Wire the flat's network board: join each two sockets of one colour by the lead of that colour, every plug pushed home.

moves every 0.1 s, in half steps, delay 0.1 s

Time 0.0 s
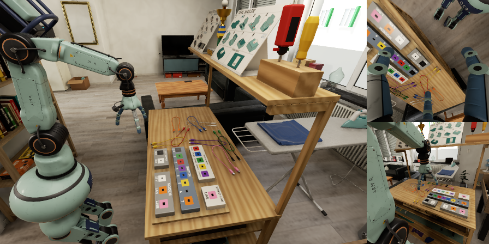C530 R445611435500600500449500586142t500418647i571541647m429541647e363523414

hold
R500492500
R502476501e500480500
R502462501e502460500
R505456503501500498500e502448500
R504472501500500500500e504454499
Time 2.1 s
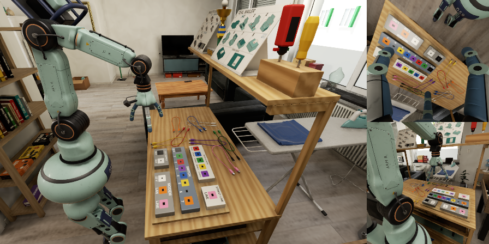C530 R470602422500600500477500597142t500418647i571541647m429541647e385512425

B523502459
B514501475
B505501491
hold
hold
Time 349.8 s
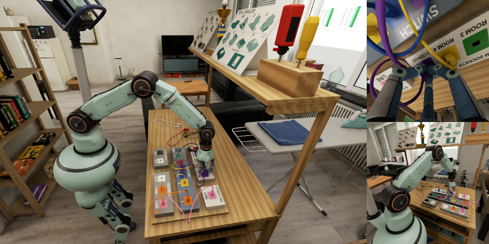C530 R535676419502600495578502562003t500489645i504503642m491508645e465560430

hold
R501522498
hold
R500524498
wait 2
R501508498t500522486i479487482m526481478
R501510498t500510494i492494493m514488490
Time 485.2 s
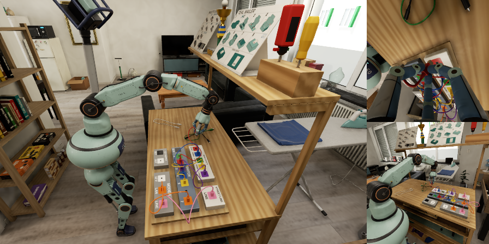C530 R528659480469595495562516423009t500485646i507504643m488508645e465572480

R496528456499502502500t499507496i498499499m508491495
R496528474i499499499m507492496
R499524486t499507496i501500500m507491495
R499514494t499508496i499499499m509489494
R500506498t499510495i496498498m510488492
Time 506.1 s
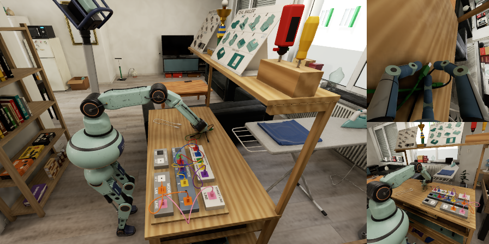C530 R545687547519557580591459508028t500477647i519511646m482512646e469592489

hold
Rm497499501
Rm497499501
Rm496499501
hold
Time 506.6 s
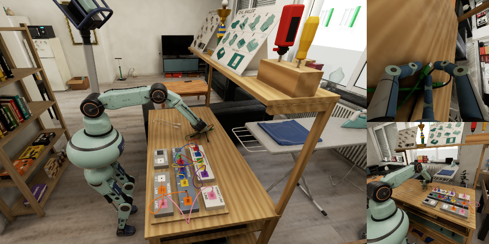C530 R545687547519557580591459508029t500477647i519511646m481512646e469591489

Rt500501500i499499500m498498501
R500504500t500502499i497498499m502497499
R500508500t500506498i493496497m506495497
R500508500t500511500i491495500m509494500
Rt500501500i499499500m501497500
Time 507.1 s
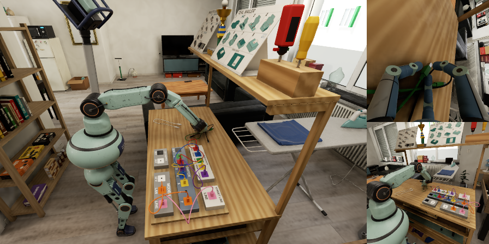C530 R545688546519557580591459508020t500481645i515509645m485511645e469592489

Rt500503499i496498498m504495498
Rt500499500i501500500m499498500
Rt500504499i496498499m503496499
Rt500505499i495497499m504495498
R500502502
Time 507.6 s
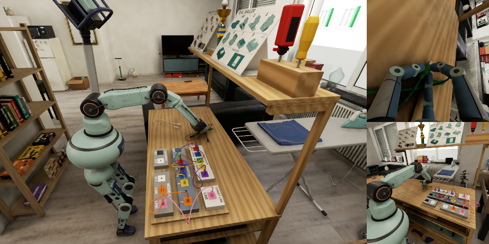C530 R545688546519557580591459508011t500485645i511506645m489509645e469592489

Rt500504499
Rm503495498
hold
Rt500504498
hold
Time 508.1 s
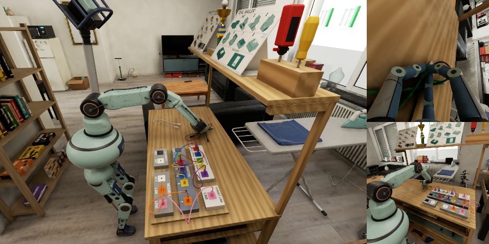C530 R545688547519557580591459508007t500486646i507504644m490509645e469592489

R500498500
R500492500
R500482500
R500470500
R500470500
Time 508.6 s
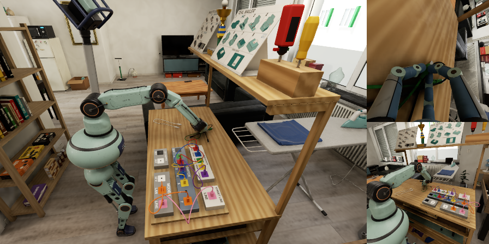C530 R545685547519557580591459508007t500487646i507504644m490509645e469589489

R500484500
hold
R500498500
hold
hold
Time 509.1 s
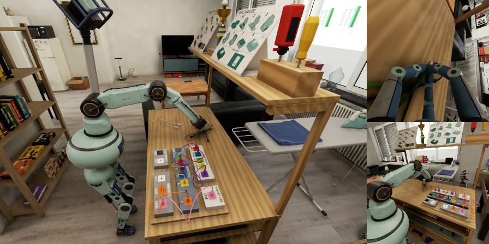C530 R545682547519557580591459508007t500487646i507504644m490509645e468587488

R500498500
R495488497498502500500t500508497i494497497m509492495
R488472494494504501500t500513493i488493492m515488490
R480456492492506502500t500514493i487493492m516487489
R473446492490510502500i489494492
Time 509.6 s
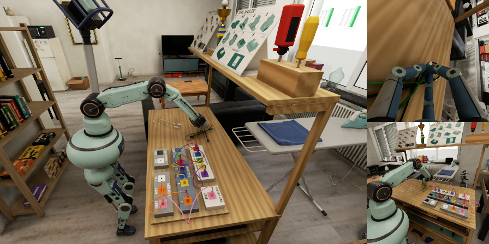C530 R543677545521560577591460506004t500488645i505502642m491508645e466579489

R467434489487514505500t500512494i492496495m514488490
R462426486485518506500t500511494i494497496m513489491
R458422485485522506500t500512494i492496495m515488490
R456420486485524508500t500514492i490495493m516487488
R454422488486526509500
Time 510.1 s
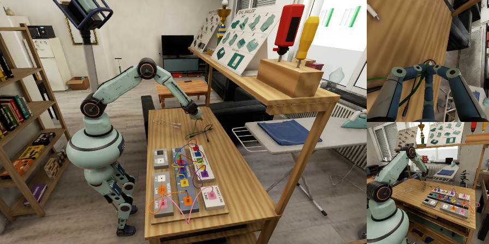C530 R533657541531570564593464494004t500488645i505502642m491508645e452551490

R454422486486528509500
R454424488486528509500i491495494
R456430488486530509500
R461440491490528511500
R467448491492524508500
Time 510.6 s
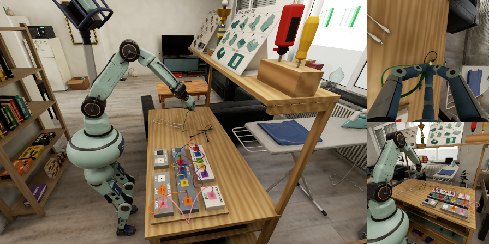C530 R521638538540579546591470473004t500488645i504502642m491508645e432531491

R473456492492520508500t500511494i494497496m514488490
R476460493494520508500t500509495i497499498m511489492
R480464492496520507500
R480464492496520507500
R480464492496520507500
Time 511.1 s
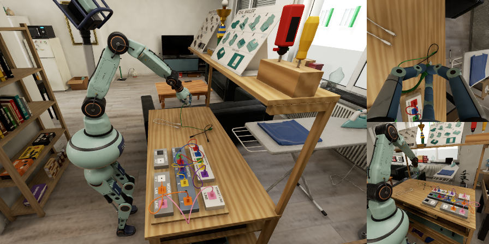C530 R515627535543584533586473458004t500488645i505503642m491508645e420524490

R480462492496522507500
R479460490494526510500
R477456491494528510500
R474450487494532510500
R472442486496538511500
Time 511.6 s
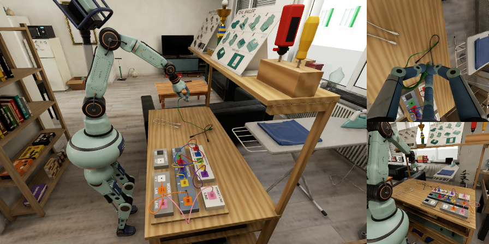C530 R509615532543588519576477439004t500488645i505503642m491508645e410519489

R472432484497546513500t499510495i496498498m512488491
R469426483495554515500
R471422480497558515500t499512494i494497497m514487490
R471420480499562515500t499513493i492496496m515486488
R472422478502562516500t499514492i491496495m516485487
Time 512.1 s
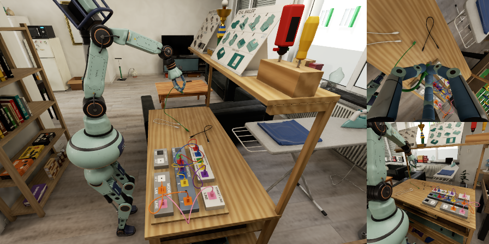C530 R501595526535594497540483410004t500488645i505503642m491508645e403516488

R475424479504562516500t499514492
R479428478504562516500t499514492i492496495
R480430478506564515500
R484434477507564513500
R488440476507562511500
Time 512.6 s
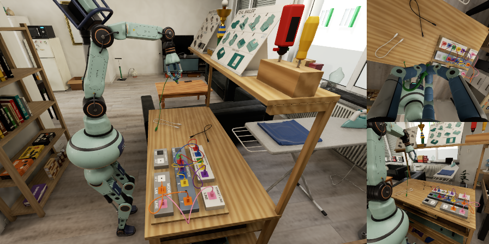C530 R494575520518597486485489402004t500488645i504502642m491508645e405517489

R491444478506558509500
R493450477508552506500
R495458479505544505500
R496466482503538503500
R497476488502528501500
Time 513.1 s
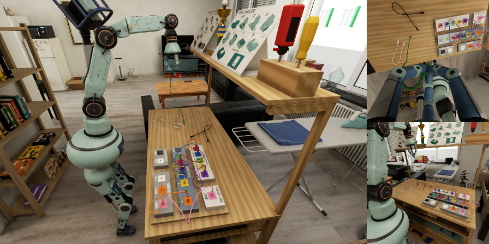C530 R492562513506599487440493420004t500488645i504502642m491508645e409519489

R496484493502518501500
R497490495500510500500
R499496496500504500500
R500498500t499512494i496498498m514486489
Rt499510495i499500500m512487491
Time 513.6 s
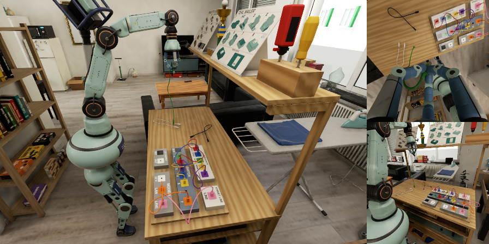C530 R491560512505599487435493424004t500488645i505502642m491508645e410519489

Rt499510495
Rt499510495
Rt499510495
hold
hold
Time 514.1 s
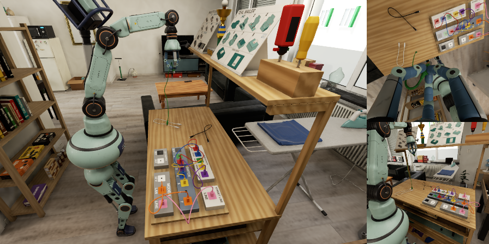C530 R492560513505599487435493424004t500487645i505503643m491508645e410519489

hold
hold
hold
hold
hold
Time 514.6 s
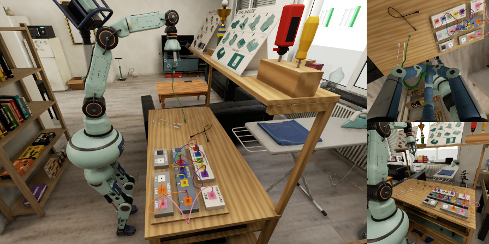C530 R492560513505599487435493424004t500487645i505503643m491508645e410519489

hold
hold
Rt499511494i499500500
hold
hold
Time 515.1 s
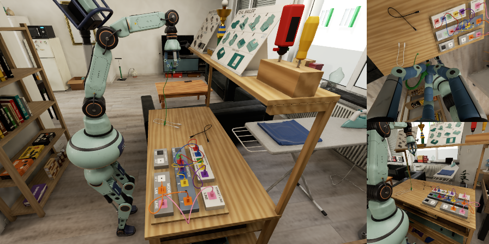C530 R492560513505599487435493424004t500488645i505503643m491508645e410519489

hold
hold
hold
hold
hold
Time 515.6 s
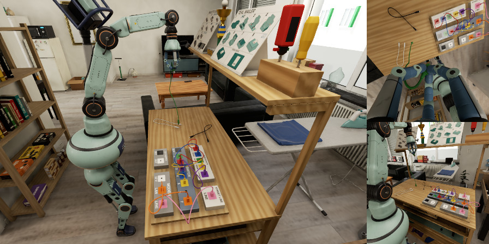C530 R492560513505599487435493424004t500488645i505503643m491508645e410519489

hold
hold
Rt499511494i500501500m512486490
Rt499511494
Rt499511494
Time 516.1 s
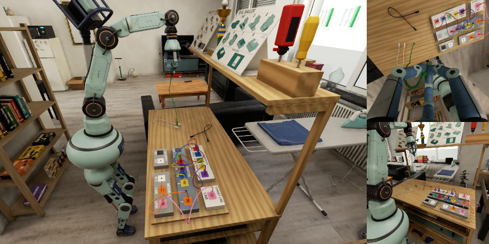C530 R492560513505599487435493424005t500488645i506503643m491508645e410519489

Rt499511495i499500500
hold
Rt499511495m513486490
Rt499511493i498499499
Rt499512493m513486489
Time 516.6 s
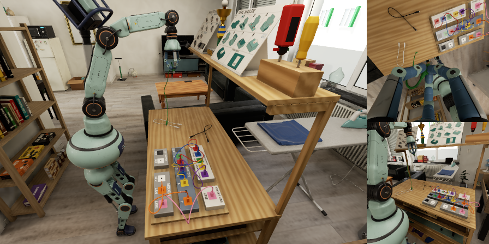C530 R492560513505599487435493424005t500488646i506503643m491508645e410519489

Rt499512493i497499499m513485489
Rt499512494
R500502500t499512494
R501516498500502500500
R501532496
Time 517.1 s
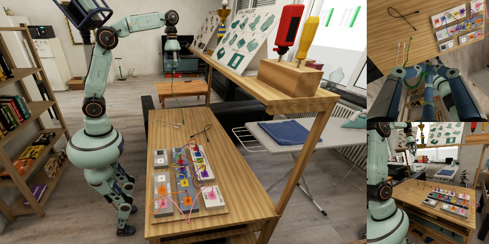C530 R492561512505599487435493425004t500487645i506503643m491508645e409519489

R501552494502504501500
R502566491504504501500
R504578489504504501500t499513493i497498498m514485488
R505584485504504501500t499514492i495497497m516484487
R507586478506506501500t499515492i493496496m517483486
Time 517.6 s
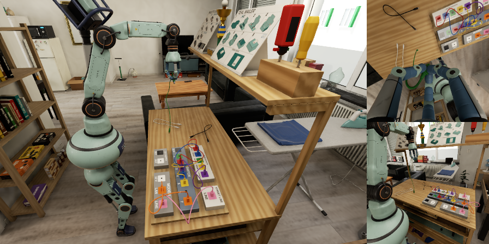C530 R492580510503599490432494427004t500487645i506503643m491508645e408518487

R508584473506508501500t499515492
R514580464507508503500t499515491m516483486
R520572454509508502500t499515491i494497496
R530562442509506502500t499515491
R534552435508506500500t499514492
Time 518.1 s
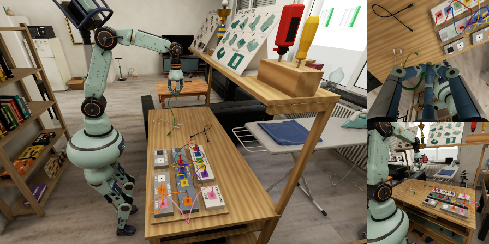C530 R497601499500600497427498431004t500488645i505502643m491508645e413519484

R539544431508506500500t499510495i500501500m511486491
R541538429506506501500t499510495i501501501
R545534428506506501500t499511494
R545532428506504501500t499511494
R547530428506504501500t499511494i499500499
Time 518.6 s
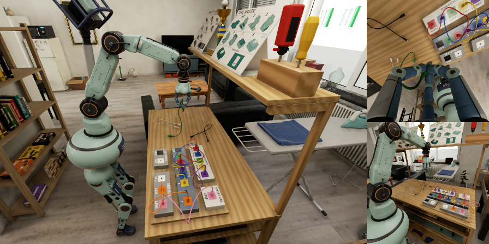C530 R509611479499600504424502435005t500487645i506503644m491508645e425525478

R547530429508504500500t499512494i497499499m512485490
R547530429508502500500t499512493i497499498m513485489
R547532429508502500500t499513493
R549534429506500501500t499513493i497498498
R548536431506500501500t499513493
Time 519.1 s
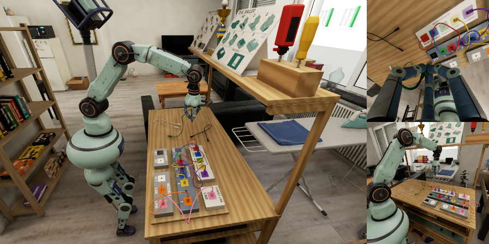C530 R522620460497599512423505437005t500488645i506503643m491508645e439536468

R545544436508500500500t499513493
R540554441508500500500t499513493
R531568456506500501500t499514493i495498498m514484488
R518578471506500499500t499515492i494497497m515483487
R509586484504500499500t499515491i493497496m516483486
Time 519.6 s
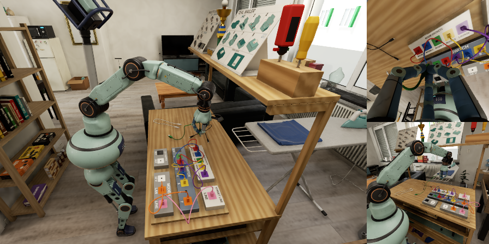C530 R531637447496598519423509437004t500488645i506503643m491508645e452552458

R502588491502502500500t499515491
R501586498t499515492
R502578500t499514492m515483487
R500566500502500500500t499510495i499500500m510486491
R500554498t499510495i501500500
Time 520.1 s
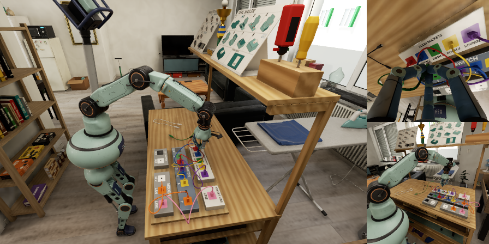C530 R531658446496598520422510438004t500488645i505503643m491508645e457561456

R500540498t499511494m511486490
R500526500t499511494m511486491
R500516502t499512494i499500500
R500508502
Rt499512494i497499499m512485490
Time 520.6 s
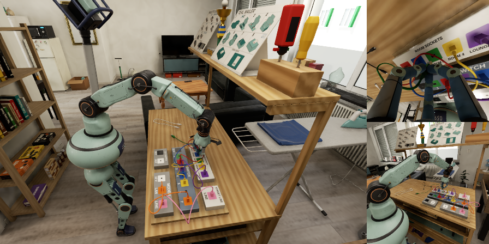C530 R531665446496598521422510438005t500487645i506503644m491508645e458565455

R500500500t499513494
Rt499513493i497499498
Rt499513493m513485489
Rt499513493i496498498m513484489
Rt499514493
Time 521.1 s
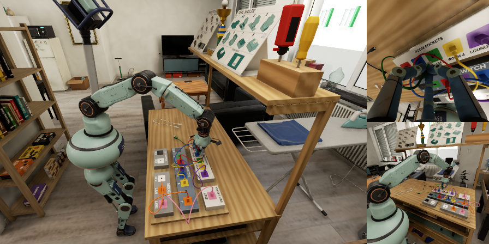C530 R531666446496598521422510438004t500487646i506503643m491508645e458565455

Rt499514492m514484488
Rt499514492
R500504498495506497500t499514492
R499508496491514496500
R498510499490516494500
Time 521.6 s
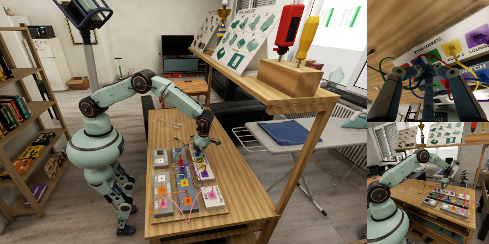C530 R531666445499598518419510442004t500488645i506503643m491508645e458563456

R498510499490514494500
R500510498493512496500t499514492
R500512498493510497500t499514492
R500512498495506497500t499514492
R500512500498504499500t499514492
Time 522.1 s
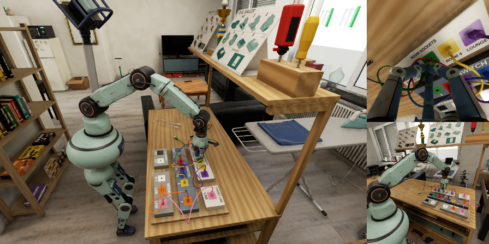C530 R531670444505599511414510450004t500488645i506503643m491508645e457560458

R500510500t499513492
R500510500t499513492m513483488
R500510500t499514492
R500508500t499514493
R500506500t499514493
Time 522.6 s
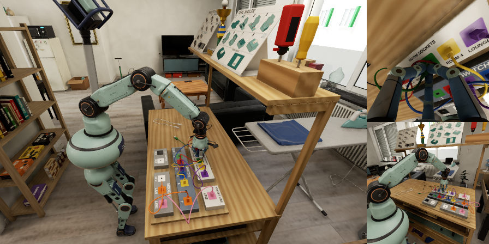C530 R531672444505599511414509450004t500487645i506503643m491508645e457562458

R500506500t499514492
R500506500t499514492
R500506500t499514492
R500506500t499514492i495498497
R500506502t499516491i494497496m515483487
